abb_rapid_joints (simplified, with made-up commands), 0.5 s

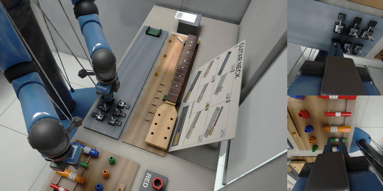R joints 35 2 109 0 -111 45, 373 -425 83, 0 0 -100, -99 -17 0, 24. L joints -51 17 84 0 -105 51, 361 -129 54, -5 5 -100, 0 -100 -5, 6. Torso joints 725. Base. Camera 631 -537 742, -16 55 -82, 94 33 3
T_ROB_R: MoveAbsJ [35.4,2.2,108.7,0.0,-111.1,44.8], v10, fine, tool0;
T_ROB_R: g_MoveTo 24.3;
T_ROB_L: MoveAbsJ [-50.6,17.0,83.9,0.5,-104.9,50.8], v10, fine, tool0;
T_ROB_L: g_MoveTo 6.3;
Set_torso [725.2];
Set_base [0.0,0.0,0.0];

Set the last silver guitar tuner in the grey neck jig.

T_ROB_R: MoveAbsJ [35.5,2.3,108.6,0.0,-111.1,44.7], v10, fine, tool0;
T_ROB_L: MoveAbsJ [-50.5,18.2,81.2,0.6,-104.2,50.6], v30, fine, tool0;
T_ROB_L: g_MoveTo 0.3;
